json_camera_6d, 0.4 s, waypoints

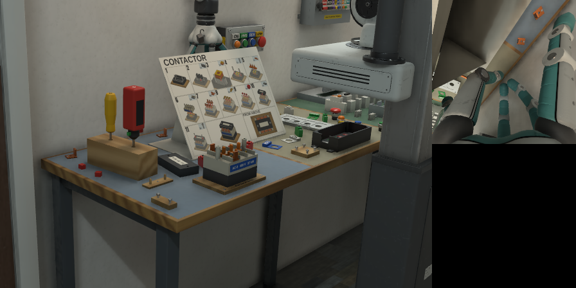R -36 -233 1912, -3 95 30, -46 -28 84, 14, tips 0 -15 146, 108 -35 134, 8 12 146, -9 12 147, -111 -36 131. Base. Camera 548, 4 -95 -30
{"arm": {"position": [-0.036, -0.233, 1.912], "rotation": [-0.886, 0.114, -0.450, -0.463, -0.276, 0.842], "gripper": 0.014, "thumb": [0.000, -0.015, 0.146], "index": [0.108, -0.035, 0.134], "middle": [0.008, 0.012, 0.146], "ring": [-0.009, 0.012, 0.147], "little": [-0.111, -0.036, 0.131]}, "base": [0.000, 0.000, 0.000]}

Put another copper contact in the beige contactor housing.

{"arm": {"position": [-0.023, -0.179, 1.947], "rotation": [-0.910, 0.066, -0.410, -0.413, -0.244, 0.878], "gripper": 0.013, "thumb": [0.000, -0.015, 0.147], "index": [0.112, -0.036, 0.130], "middle": [0.008, 0.012, 0.146], "ring": [-0.009, 0.012, 0.147], "little": [-0.113, -0.037, 0.128]}, "base": [0.000, 0.000, 0.000]}
